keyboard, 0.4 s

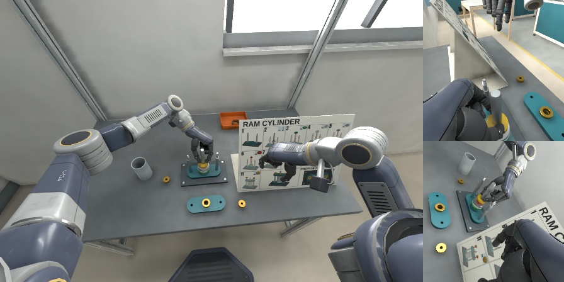R 193 456 254, 0 100 0, -77 0 64, 37, tips 15 11 124, 15 83 126, 6 43 74, -10 40 66, -21 39 60. L -34 542 356, 0 84 -54, -100 0 -1, 5, tips 15 -32 124, 16 -61 124, 6 -44 74, -10 -40 65, -21 -39 59. Base. Head -5 50. Camera 648, 0 77 64, 100 0 0

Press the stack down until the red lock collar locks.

L> f10 s1 z6 thumb 0 2 0 index -1 -1 1 ring 0 1 0 little -1 0 0
